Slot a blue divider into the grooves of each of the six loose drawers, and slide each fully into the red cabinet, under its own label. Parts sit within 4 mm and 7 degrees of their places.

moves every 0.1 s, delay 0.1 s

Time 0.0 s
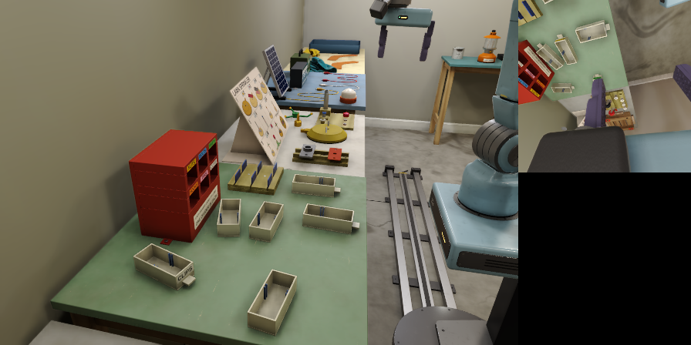C526 R563529463496600497594503466072e645486477

hold
B500495500
B500483500
B500470500
B500466500
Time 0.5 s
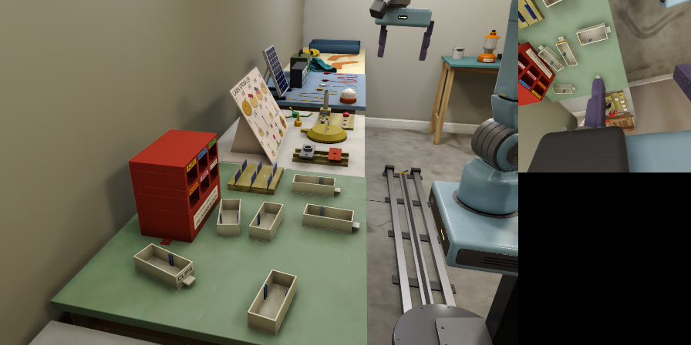C526 R564529469496600498594503466072e646486484

B500473500
hold
hold
hold
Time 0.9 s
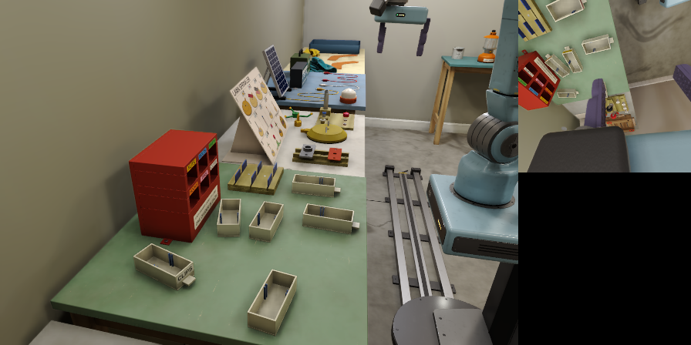C526 R566529476496600497594503466072e648486491

hold
hold
hold
hold
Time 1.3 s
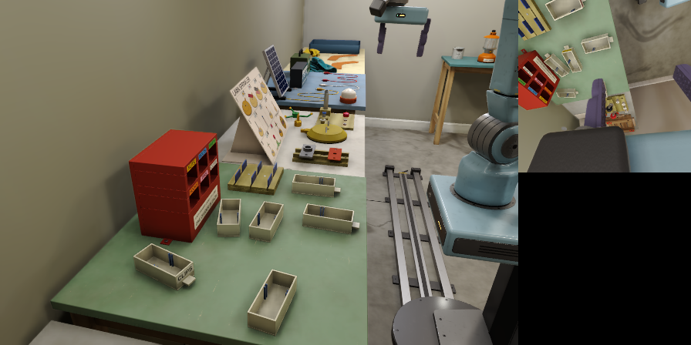C526 R566529476496600498594503466072e648486490

R499501501500499500460
R496506503501493500460
R491513507503485499460
R483523513505473498460
R477533518506462498461
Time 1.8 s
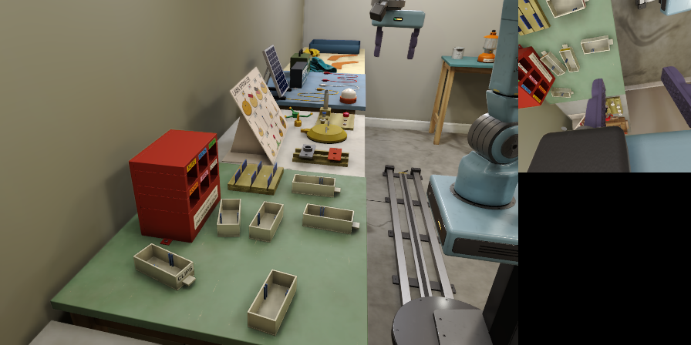C526 R563533478497600500598503482047e643486490

R474539521506456497500
R473539522507454495500
R471541523507452494500
R472540522506454493500
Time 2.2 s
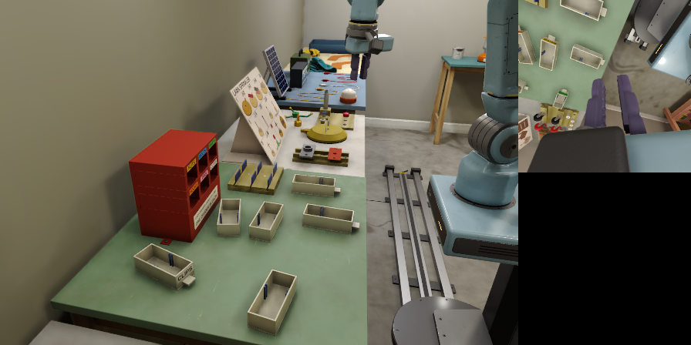C526 R551550488500600509588495547014e630489490

R472540522506453492500
R471541522506452491500
R471541523505453490500
R472539522505454489500
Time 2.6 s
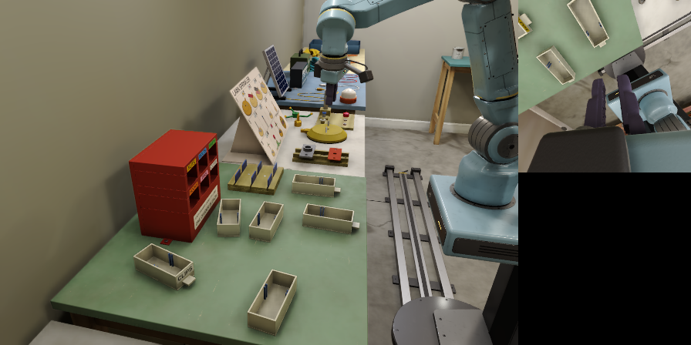C526 R539568498504598519533481592014e613495493

R471540522505454487500
R471541522505454486500
R472540522504455486500
R472539522503455485500
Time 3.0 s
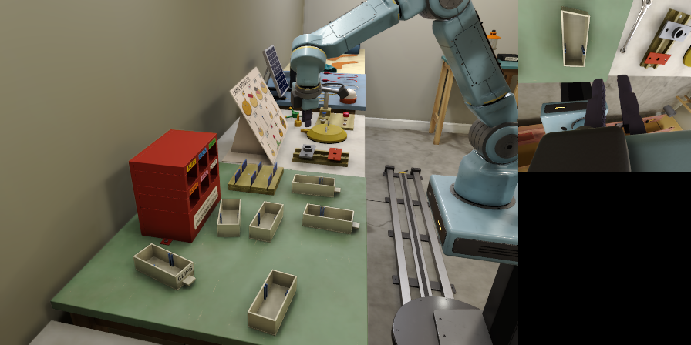C526 R526586508507596529462476589014e595506497

R471541523503455483500
R472540522503457482500
R476536518502463484500
R480532514502471487500
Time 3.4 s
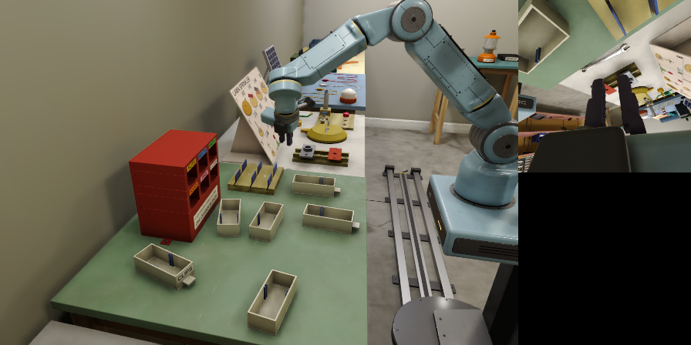C526 R514604518510592538411491545014e580520502

R488524509501482493500
R495516504500492497500
R499508501
R499505500
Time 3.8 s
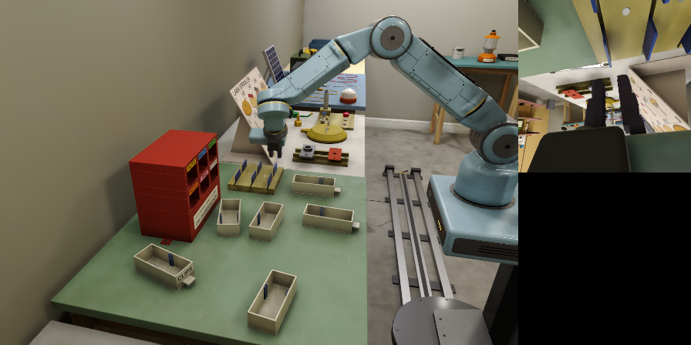C526 R510613521510591541403501523014e575526504

hold
hold
hold
R499504501
R499509502500501501500
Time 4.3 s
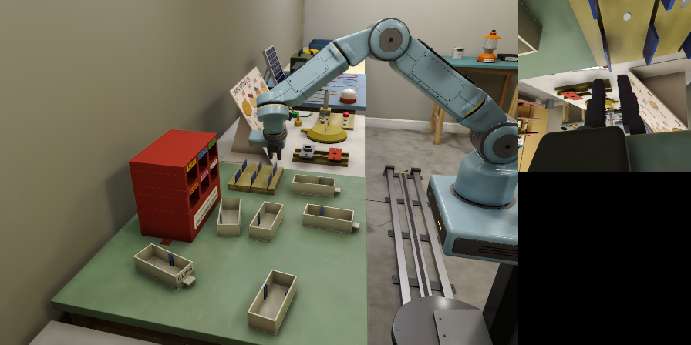C526 R510614521510591541403500523014e575527504

R499511503
R500510502500501500500
R499511501
R499511500
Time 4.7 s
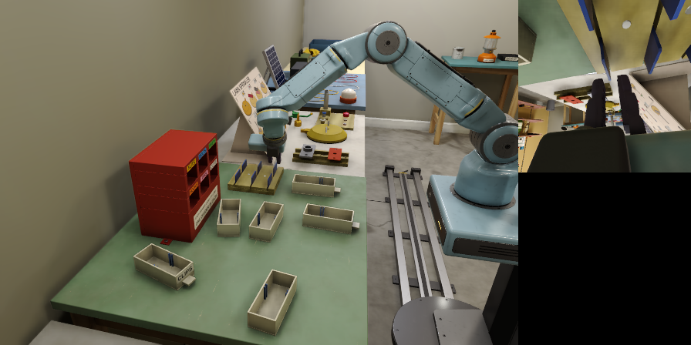C526 R510619522510591541403500525014e573529504

R499509500
R499507500500500500486
R499505500
R500503500
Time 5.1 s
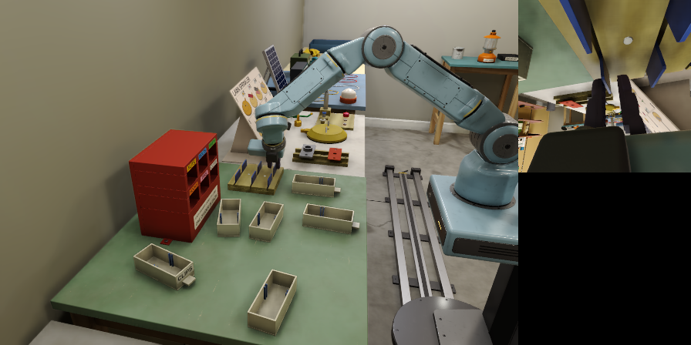C526 R509623522510591541403500525009e571531504

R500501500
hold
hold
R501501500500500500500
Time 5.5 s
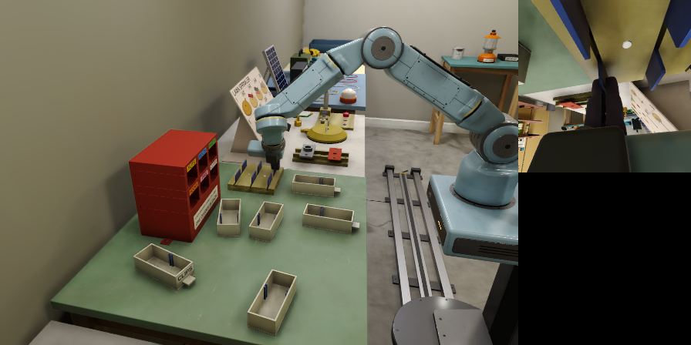C526 R509623522510591541403500525002e571531504

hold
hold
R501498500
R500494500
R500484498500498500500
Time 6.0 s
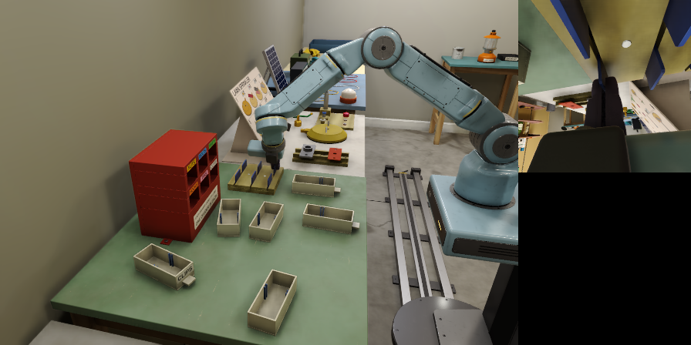C526 R509622522510591541403499525001e572531504

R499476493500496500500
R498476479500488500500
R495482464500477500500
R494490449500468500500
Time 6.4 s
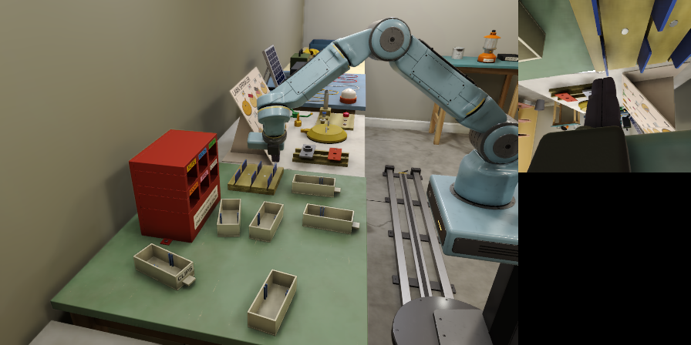C526 R508613513502591542400499505000e576524500

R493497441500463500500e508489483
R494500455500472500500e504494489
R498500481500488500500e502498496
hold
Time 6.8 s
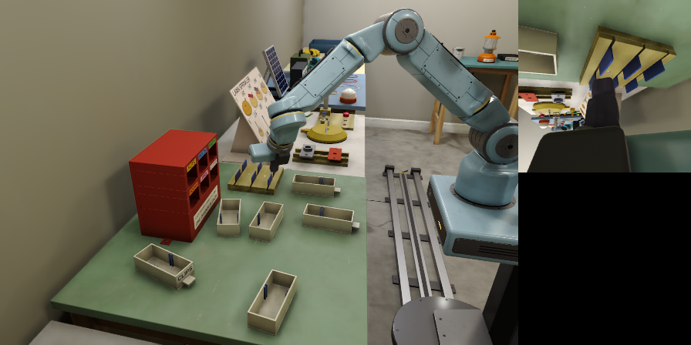C526 R505612495486591540406500467000e578521495

hold
hold
R501500509500506500514
R503500520499513500500
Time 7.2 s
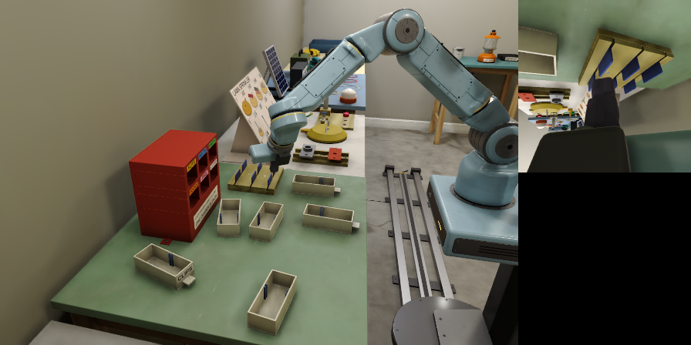C526 R506612497487591540405500470000e578521495

R505501536499522500500
R507501548499530500500
R507504547500530500500
R506506539501525500500
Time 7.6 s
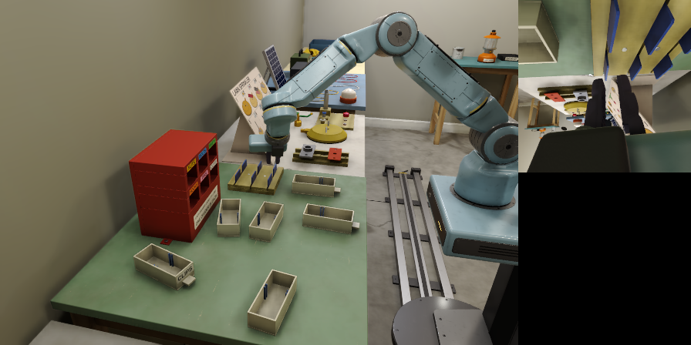C526 R509612515503591541400499510014e576524502

R503509523501516499500
R501510511501507500500
R501508504501502500500
R501503501
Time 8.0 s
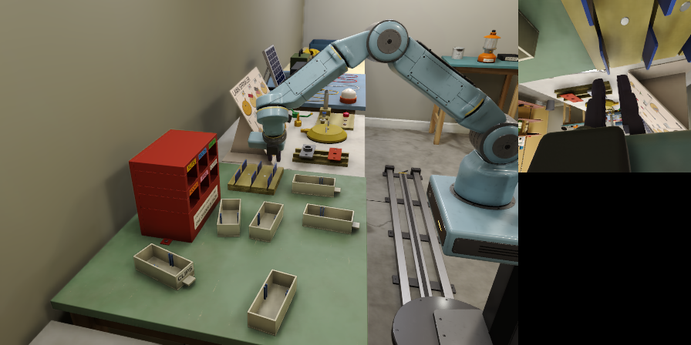C526 R510616522510591541403499525014e574528504

R500501500
hold
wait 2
R499504498
R498508497
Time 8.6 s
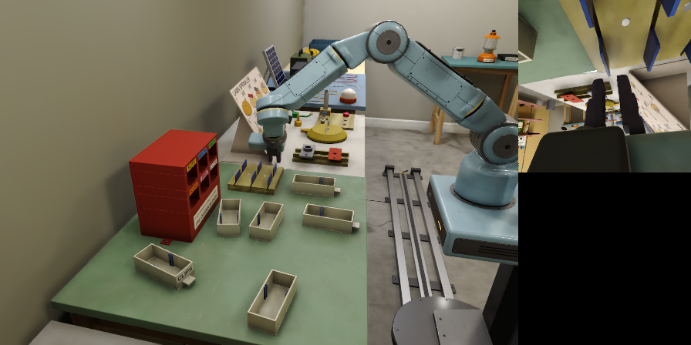C526 R510617522510591541403499525014e574528504

R499511498
R499511499
R499509500
R499507500500499500486
